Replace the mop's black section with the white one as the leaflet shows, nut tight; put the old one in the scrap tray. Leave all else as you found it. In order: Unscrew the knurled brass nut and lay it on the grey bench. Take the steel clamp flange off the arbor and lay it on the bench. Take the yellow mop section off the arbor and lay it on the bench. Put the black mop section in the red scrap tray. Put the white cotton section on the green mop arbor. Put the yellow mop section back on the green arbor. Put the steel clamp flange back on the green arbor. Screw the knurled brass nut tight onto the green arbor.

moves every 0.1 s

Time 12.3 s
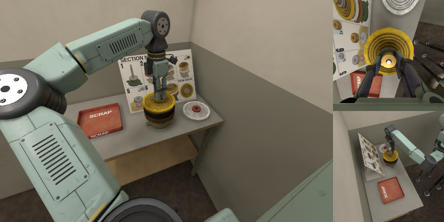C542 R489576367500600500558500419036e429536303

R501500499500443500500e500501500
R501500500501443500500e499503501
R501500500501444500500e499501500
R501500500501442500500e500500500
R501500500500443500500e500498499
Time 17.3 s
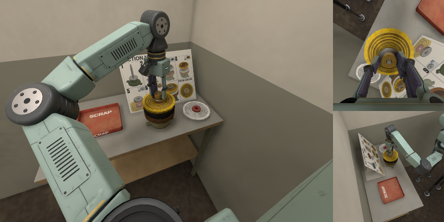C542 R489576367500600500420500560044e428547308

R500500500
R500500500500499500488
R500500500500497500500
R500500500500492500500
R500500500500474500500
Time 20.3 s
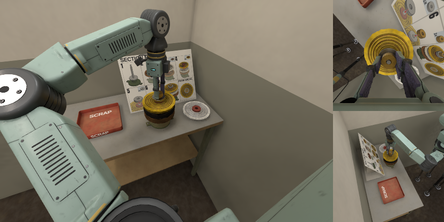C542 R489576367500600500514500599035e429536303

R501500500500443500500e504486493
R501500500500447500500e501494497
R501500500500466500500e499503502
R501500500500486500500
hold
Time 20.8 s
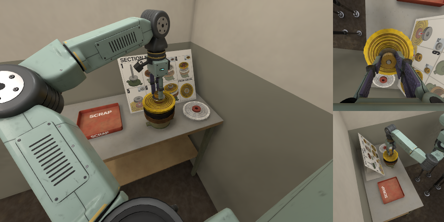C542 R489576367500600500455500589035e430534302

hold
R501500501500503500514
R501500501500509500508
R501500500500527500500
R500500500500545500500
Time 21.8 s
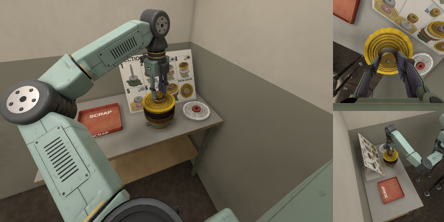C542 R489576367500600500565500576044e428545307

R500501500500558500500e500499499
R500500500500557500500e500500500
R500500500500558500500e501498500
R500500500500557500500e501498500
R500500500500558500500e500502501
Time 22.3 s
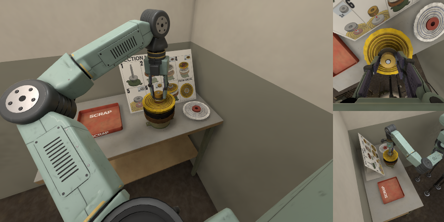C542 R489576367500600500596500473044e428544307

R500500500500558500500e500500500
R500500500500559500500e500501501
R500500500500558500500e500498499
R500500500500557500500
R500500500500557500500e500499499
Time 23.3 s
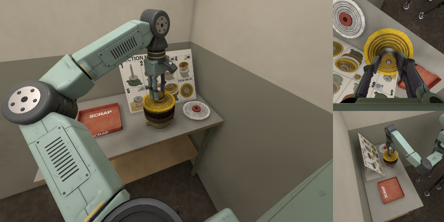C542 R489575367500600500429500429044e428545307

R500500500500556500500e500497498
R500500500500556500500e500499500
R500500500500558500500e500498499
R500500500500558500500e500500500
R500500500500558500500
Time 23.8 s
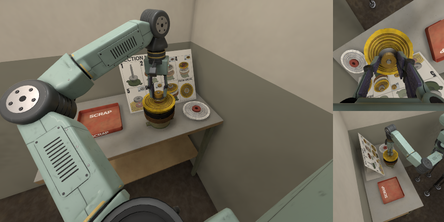C542 R489575367500600500403500523044e428545307

R500500500500554500500
R500501500500535500500
R500501500
hold
R500499500500500500500
hold
R500500500
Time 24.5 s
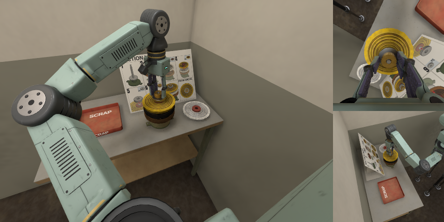C542 R489575367500600500421500561044e428549309

R500500500500499500488
R500500500500497500500
R500500500500492500500
R500500500500474500500
R501500500500455500500e500484492
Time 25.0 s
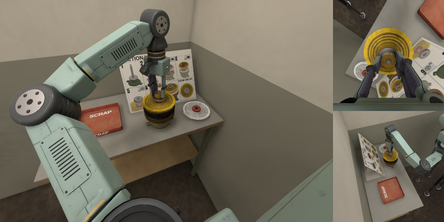C542 R489575367500600500416500554035e428547309

R501500500500444500500
R501500500500442500495
R501500500500444500500
R501500500500442500500
R501500500500443500500e503487493
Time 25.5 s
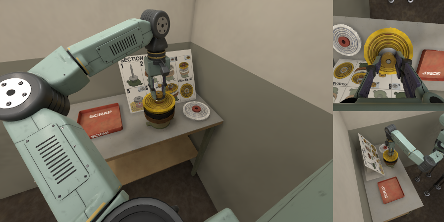C542 R489576367500600500413500450035e429538304

R501500500500442500500e502492496
R501500500500443500500e500501501
R501500500500442500500
R501500500500443500500e500502501
R501500500500443500500e500503501
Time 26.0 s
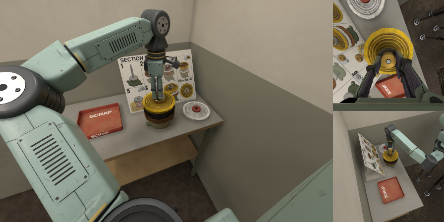C542 R489576367500600500498500400035e430536303

R501500501500442499500e499505502
R500500501500443500500e500499499
R500500501500443500500e499500500
R500500500501442500500e500498499
R500500500501443500500e500500500
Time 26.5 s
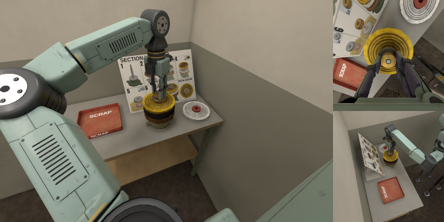C542 R489575367500600500585500447035e430536303

R500500500500442500500e499503501
R500500500500443500500e500500500
R500500500500443500500e500499500
R500500500500444500500e500499499
R500500500500443500500e499503501
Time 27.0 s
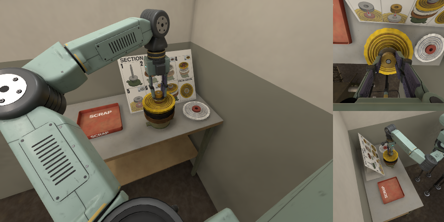C542 R489575367500600500589500546035e429536302

R500500500500443500500e500499499
R500500500500443500500e500500500
R500500500500442500500e500500500
R500500500500443500500e500502501
R500500500500444500500
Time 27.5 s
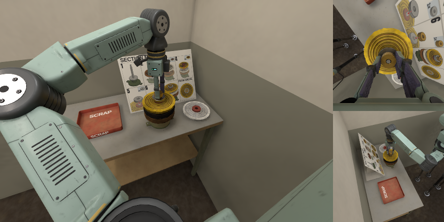C542 R489575367500600500505500600035e429536303

R500500500500448500500e504487494
R500500500500465501500
R500500499500486500500
hold
R500500499500500500500
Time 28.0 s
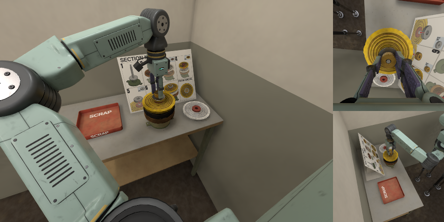C542 R489575367500600500456500590035e430532300

R500500500500500500514
R500500500500503500509
R500500500500508500500
R500500500500526501500
R500500500500545501500
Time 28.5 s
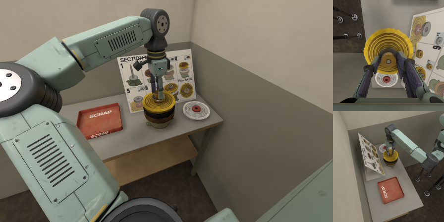C542 R489575367500600500472500596044e430534301

R501500500500554500500e496521512
R500500500500556500500
R500501500500556500500
R500500500500556500500
R500500500500556500500e500507505
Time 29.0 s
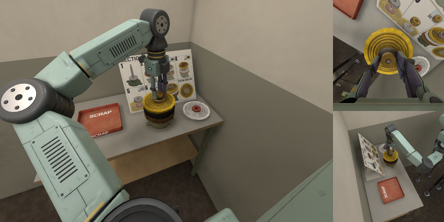C542 R489575367500600500565500576044e428544307

R500500500500556501500
R500500499500557501500e501500501
R501501500500557500500e501500500
R500500500500555500500e501496498
R500500500500556500500e500499500
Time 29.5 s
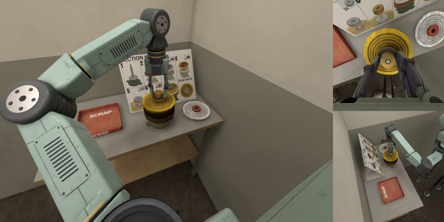C542 R489575367500600500599500486044e428544307

R500500500500557500500e500502502
R500500500500557500500e500501501
R500500500500556500500
R500500500500556500500e500498499
R500500500500556500500
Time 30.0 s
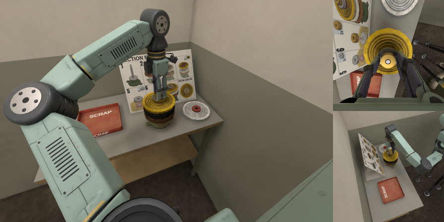C542 R489575367500600500541500409044e428545308

R500499500500557500500e501495498
R500501500500555500500
R500500500500555500500e500498499
R500500500500557500500e500499500
R500499500500556500500e501496499
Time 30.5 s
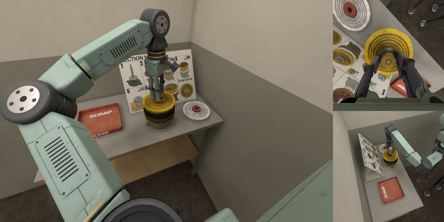C542 R489575367500600500453500412044e428545307

R500500500500557500500e500500500
R500500500500556500500e500502501
R500500500500556500500e500500500
R500501500500556500500
R500500500500555500500e500507504
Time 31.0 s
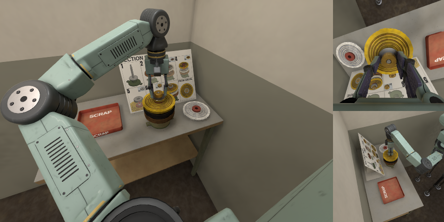C542 R489575367500600500400500504044e428546308

R500500500500552500500e501499500
R500500500500533501500
R500500500500513500500
hold
hold
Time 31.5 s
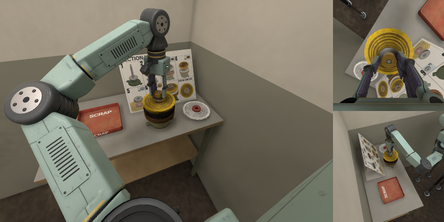C542 R489575367500600500415500552044e429546308

R500500500500497500485
R500500500500491500500
R500500500500473500500
R500499500500454500500
R501499499500445500500e502479489
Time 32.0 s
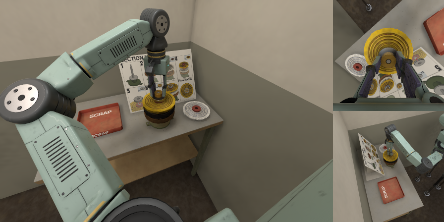C542 R489575367500600500402500518036e429543306

R501499500500442500500
R501499500500443500490
R501499500500441500500e502491496
R501498500500443500500e501496498
R501498500500442500500e501500501
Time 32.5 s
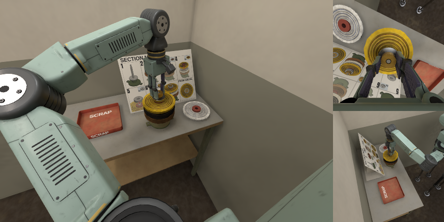C542 R489575367500600500434500425036e430536302

R501498500500442500500e500502502
R501498500500441500500e501500501
R501498500500443500500e501499500
R501498500500443500500e501498499
R501498500500442500500e500502502
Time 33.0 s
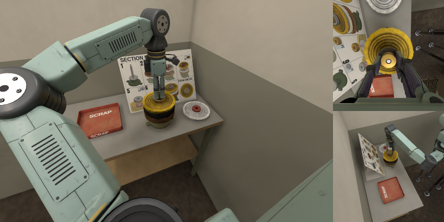C542 R489575367500600500533500406035e430536302

R501498500500443500500e501498499
R501498500500441500500e500500500
R501497501501441500500e500499500
R501497501501442500500e499502501
R501497501501442500500e501498499
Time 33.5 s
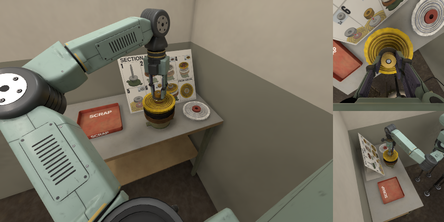C542 R489575367500600499598500480035e430536303

R500497501501442500500e501498499
R500497501501442500500e500500500
R500497501501442500500e500499500
R500497501501442500500e500502501
R500497501501441501500e501497499
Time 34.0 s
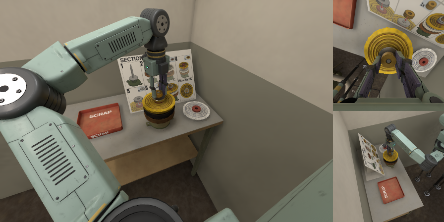C542 R489575367500600500567500574035e429536303

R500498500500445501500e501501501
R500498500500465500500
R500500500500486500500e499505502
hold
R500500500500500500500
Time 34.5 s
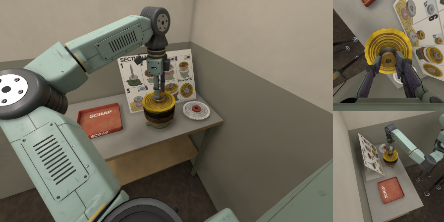C542 R489574367500600500521500598035e430537303

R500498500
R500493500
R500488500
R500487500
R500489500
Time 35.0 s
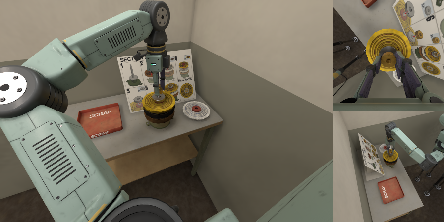C542 R489570367500600500521500598036e430535303

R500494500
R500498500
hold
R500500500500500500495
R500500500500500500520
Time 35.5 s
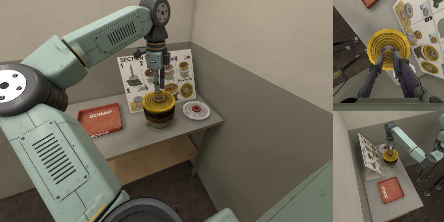C542 R489569367500600500521500598026e431534303

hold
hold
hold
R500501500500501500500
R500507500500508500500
